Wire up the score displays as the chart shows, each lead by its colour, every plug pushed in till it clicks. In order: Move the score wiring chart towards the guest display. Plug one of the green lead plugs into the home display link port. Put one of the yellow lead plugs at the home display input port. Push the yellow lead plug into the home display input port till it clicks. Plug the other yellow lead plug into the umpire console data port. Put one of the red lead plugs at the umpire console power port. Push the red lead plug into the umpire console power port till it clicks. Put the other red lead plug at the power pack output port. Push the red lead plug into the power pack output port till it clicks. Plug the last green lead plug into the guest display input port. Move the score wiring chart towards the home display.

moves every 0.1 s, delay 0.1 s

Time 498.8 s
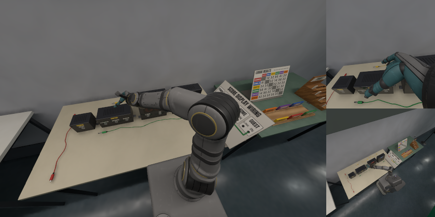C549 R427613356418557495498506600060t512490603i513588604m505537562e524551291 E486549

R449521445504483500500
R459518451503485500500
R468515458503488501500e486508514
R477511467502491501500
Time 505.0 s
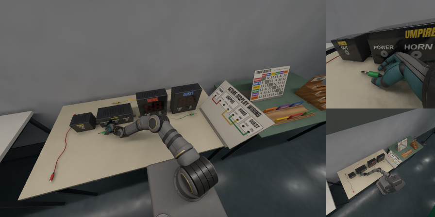C549 R387688355420557481476500597012t513521604i513556606m505537563e491614325 E486549

Rt500504500i500494500
Ri501495500
Rt500504500i501495500
Rt500504500i501494500
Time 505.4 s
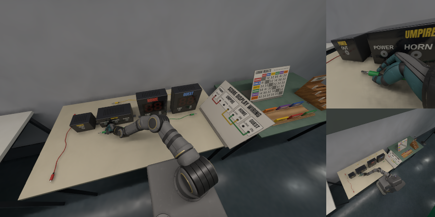C549 R387688355420557481476500597006t513525604i514550606m505537563e491614325 E486549

Rt500499500
Rt500505498i501493497m500500499
Rt501513496i502488494m500500497
Rt502519493i503485492
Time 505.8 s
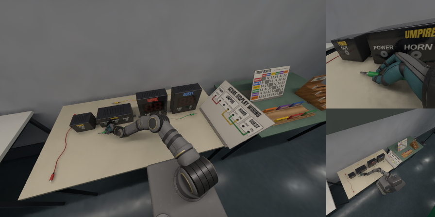C549 R387688355420557481476500597004t513525604i514546605m505537561e491614325 E486549

Rt502518494i502486494m500500497
Rm500500497
R500498501i499485494
R501493500t504516495m500500497
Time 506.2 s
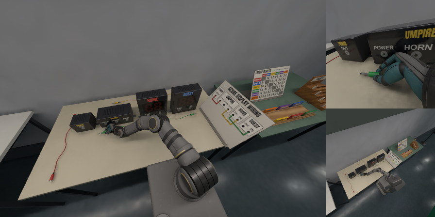C549 R387688355420557481476500597002t512527604i514547605m505537558e491614325 E486549

R500486500
R501477500
R501473500i500484493m500500498
R501475500
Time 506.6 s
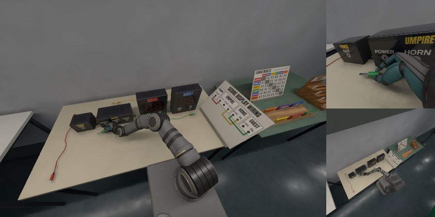C549 R387682355420557481476500597002t512528604i517547606m505537555e492609325 E486549

R501481500
Rt505516494i500484492m500501498
R501495500
hold
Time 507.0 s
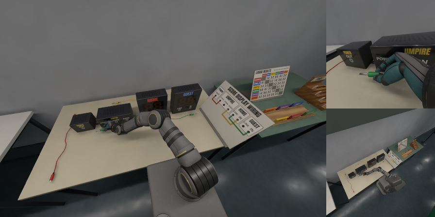C549 R387678354420557481476500597002t513527604i513547605m505538553e492605325 E486549

Ri503485493
hold
hold
hold
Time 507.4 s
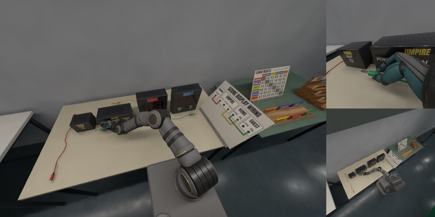C549 R387678354420557481476500597002t515528604i515547605m505538553e492605325 E486549

R505495501499503499500
R510490501498506498500
R516484500496510496500t501515495
R521480500495513495500
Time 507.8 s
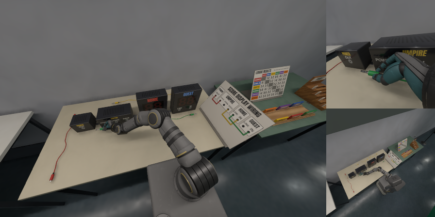C549 R389675355420558484481502598002t515528604i515547605m505538553e492600324 E486549

R527478501495516494500
R531477501495519494500
R535478501495521494500e504458481
R538479500495522494500
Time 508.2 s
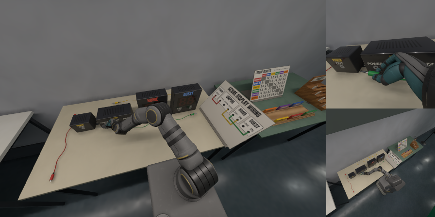C549 R398668355422562495501508600003t515527604i515547605m505538553e492586318 E486549

R541482500496523495500
R542485499498524495500
R543488499499524495500
R544491499500524496500
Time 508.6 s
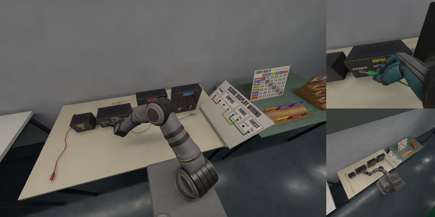C549 R411663356426566513527511596003t515527604i515547605m505538553e495576313 E486549

R545494500500524496500
R545496500501524497500
R546498501502524497500
R546500501504524498500
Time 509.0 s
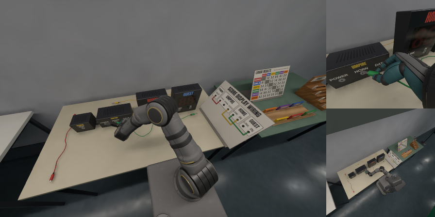C549 R425662356435569532551509585003t515527604i515547605m505538553e496571309 E486549

R546503503505524498500
R546505504505524498500
R546508505505524499500
R547511506505524499500
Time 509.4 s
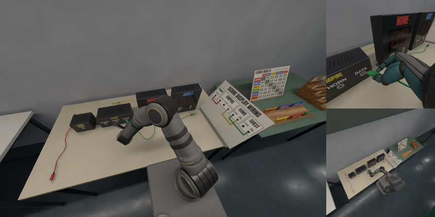C549 R441663358447567551572504569003t515527604i515547605m505538553e496571309 E486549

R547514508506524500500
R547517511506524500500
R546521514506524500500
R545525515506523501500
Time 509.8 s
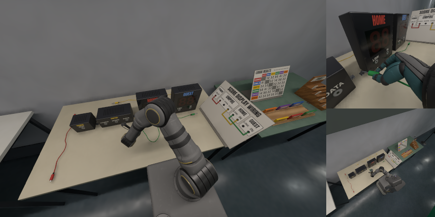C549 R456668362463564568588500548003t515527604i515547605m505538553e494575311 E486549

R541525515505520501500
R536524514504517502500
R528519512503513501500
R519514508502509501500e501515511
